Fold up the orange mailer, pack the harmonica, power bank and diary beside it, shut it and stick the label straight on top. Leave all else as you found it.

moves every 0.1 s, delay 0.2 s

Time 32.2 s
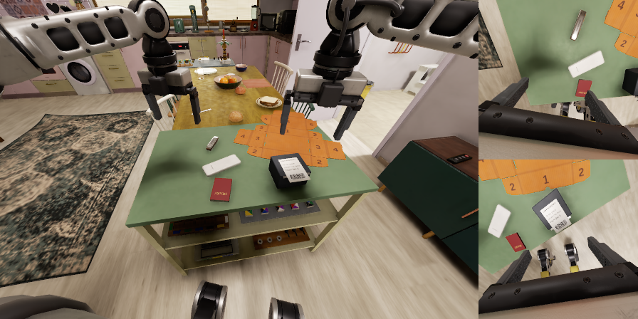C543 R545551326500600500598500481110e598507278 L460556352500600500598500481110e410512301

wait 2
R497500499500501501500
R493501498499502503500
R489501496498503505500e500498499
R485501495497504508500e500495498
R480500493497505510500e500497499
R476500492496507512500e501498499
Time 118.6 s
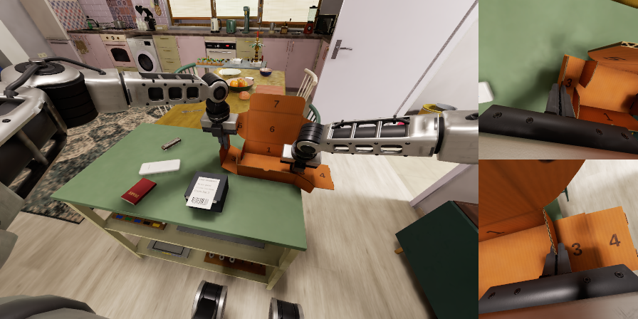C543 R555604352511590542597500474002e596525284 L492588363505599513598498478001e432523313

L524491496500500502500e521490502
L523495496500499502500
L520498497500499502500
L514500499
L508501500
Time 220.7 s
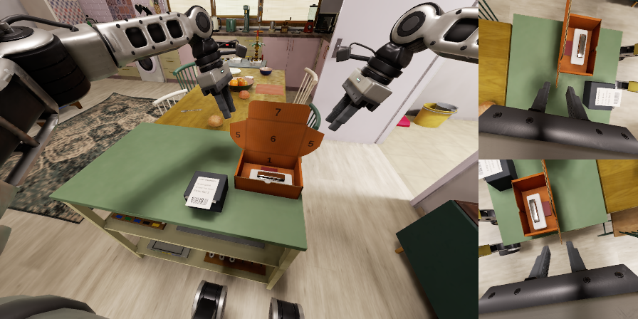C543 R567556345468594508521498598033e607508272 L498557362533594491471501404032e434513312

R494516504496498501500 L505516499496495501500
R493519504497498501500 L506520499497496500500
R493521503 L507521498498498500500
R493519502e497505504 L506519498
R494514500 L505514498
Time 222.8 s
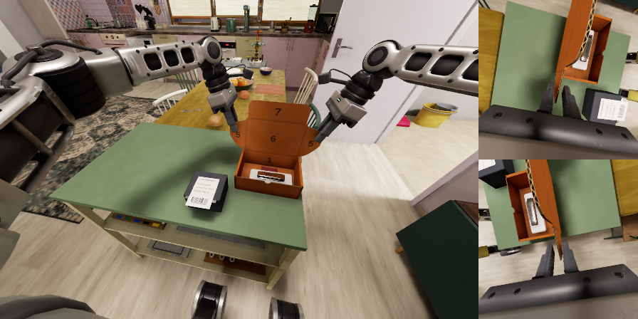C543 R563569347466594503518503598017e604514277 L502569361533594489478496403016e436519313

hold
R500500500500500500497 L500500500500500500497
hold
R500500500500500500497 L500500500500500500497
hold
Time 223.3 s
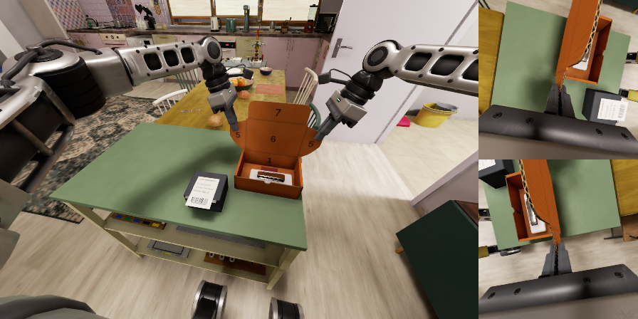C543 R563569347466594503518503598003e604514277 L502569361533594489478496403002e436519313

hold
R499500499499503500500 L500500499500496500505
R499500497499508499500 L500500497500492501500
R498500495500513499505 L500500496500487501500e491492497
R498500495500517499500 L500500495500483501500
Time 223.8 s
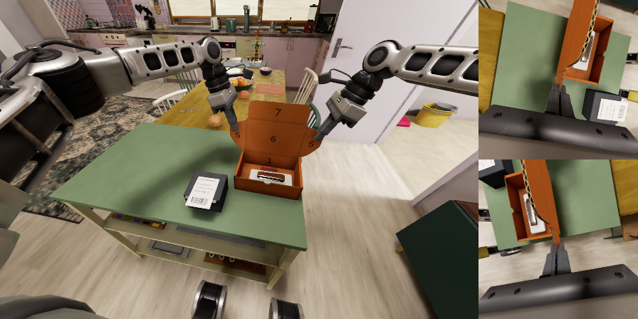C543 R563569347466594504521504598001e605514276 L502569360533594490482496402001e434519313

R497500495499519499500 L500500494500481501500
R497500495499520499500e505489492 L501500494500481501500
R497500495499520499500 L502500494500481501500
R496500495499519499500 L502500494500481501500
R496500496499519499500 L502500494500481501500
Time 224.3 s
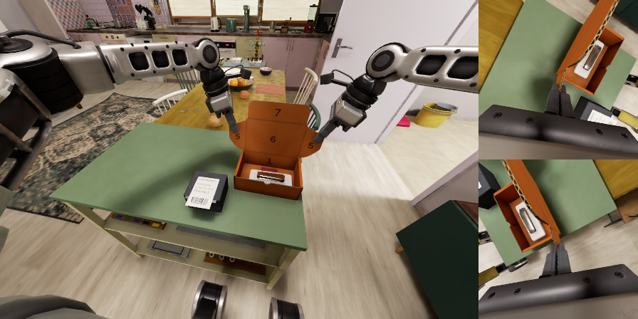C543 R562569344470594514552503586002e609509271 L502569358533594501513497401001e428515310

R496500496499520499500 L503500495500481501500
R496500496499520499500e497487497 L503500495500481501500e501489497
R495500496499519499500e495485498 L503500495500481501500e502488497
R495500497499519499500 L504500495500481501500e503489498
R495500497499519499500 L504500495500481501500
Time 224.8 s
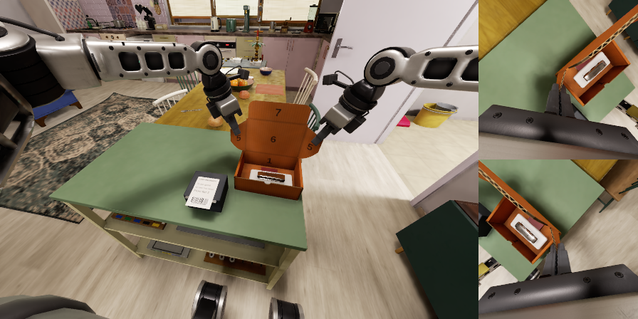C543 R560569342478595524578503562002e609503268 L503569355530595513547497412001e426510309

R495500498499520499500 L504500495500481501500
R494500498499520499500 L505500496500481501500
R494500498499519499500 L505500497500481501500
R494500498499519499500 L505500497500481501500
R494500499499519499500e490495505 L505500497500481501500e513489500
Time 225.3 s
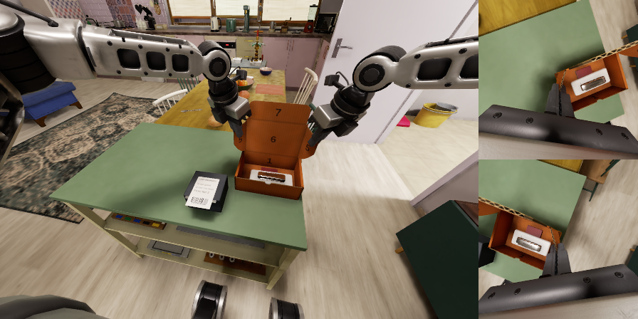C543 R557569341488595529594502533002e605498269 L504569353523595522572498431001e428507308

R494500499500519499500e490497506 L505500497500481501500e514489500
R494500499501519499500 L505501496501481500500e514491500
R494501498502519500500 L505501496502482500500e513491499
R494501497504518500500e490495504 L505502495504483499500
R494502496506517499500e495499503 L504503494506484498500
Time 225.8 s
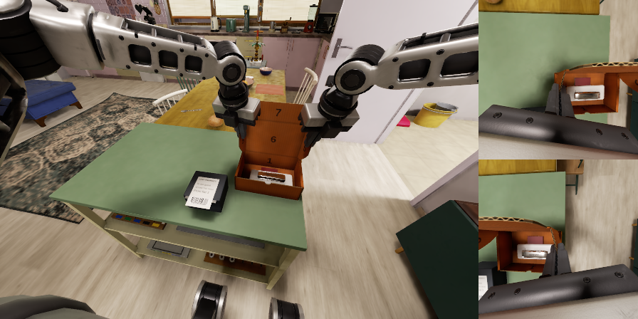C543 R554569340501595532600500495002e598494272 L507569351512595530593499464001e436501308

R495504494510513498500e497497501 L502504492510488497500
R496506491514508497500e501498498 L500506490514492497500
R497508489516503497500e504502498 L498508489516496496500
R498509488518501496500e503503500 L497510488518499496500
R498510488518500496500e502508504 L497511489518500497500
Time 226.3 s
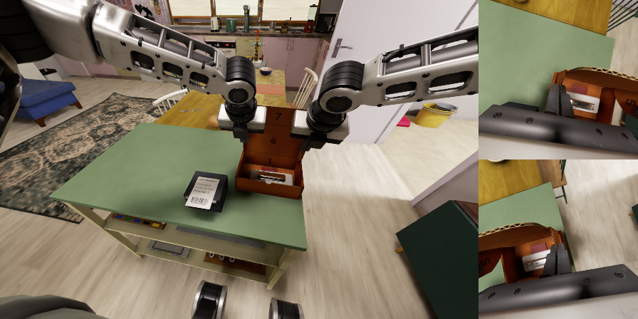C543 R551571337513587548596501473002e597493272 L508571347508587549599499485001e438496306

R498510489518499496500e505518508 L497512489518500497500
R499511491518499496500e501522512 L497512491518501497500
R498511492517499496500e499526514 L497513491517501497500
R498509494514499496500e500527513 L498511493514501497500e506525511
R499506496510499498500e499521509 L499508495510500498500e500528511
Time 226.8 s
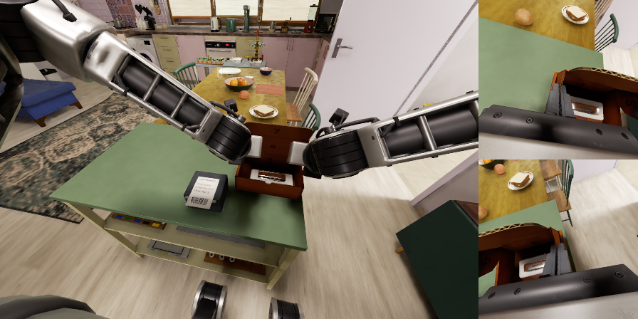C543 R550576331518564575597502475002e598502276 L507576341515564575598498482001e442499308

R499502498505500499500e499509504 L500505498505500499500e498518507
R499500499
L500501500
hold
R499500501500499500523
